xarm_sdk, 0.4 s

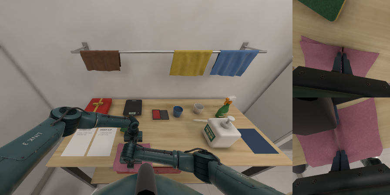R 338 79 768, 15 2 -99, 0 -100 -2, 2. L 429 80 769, -16 1 -99, -1 -100 -1, 4. Base. Head 0 38. Camera 116 0 1427, 79 0 -62, 0 -100 0
right.set_servo_cartesian([338.2, 78.8, 768.5, -179.0, -8.6, 0.0])
right.set_gripper_position(17)
left.set_servo_cartesian([429.0, 79.6, 769.0, -179.7, 9.3, -0.5])
left.set_gripper_position(32)
base.move(0.0, 0.0, 0.0)
head.move(-0.1, 38.0)

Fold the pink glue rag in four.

right.set_servo_cartesian([338.0, 79.0, 794.4, -179.0, -8.6, -0.1])
right.set_gripper_position(27)
left.set_servo_cartesian([428.8, 80.2, 794.5, -179.7, 9.3, -0.5])
left.set_gripper_position(35)
